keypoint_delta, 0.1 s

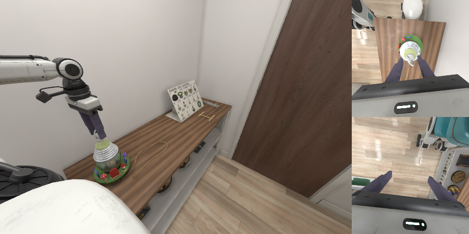R 378 212 -113, 0 100 0, -77 0 64, 128. L -333 324 386, 0 100 1, -89 0 46, 51. Base. Head 40 32. Camera 588, 0 53 85, 100 0 0

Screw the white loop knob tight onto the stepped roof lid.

R500500500 L500500501492500471507500525 B500500500 E500500
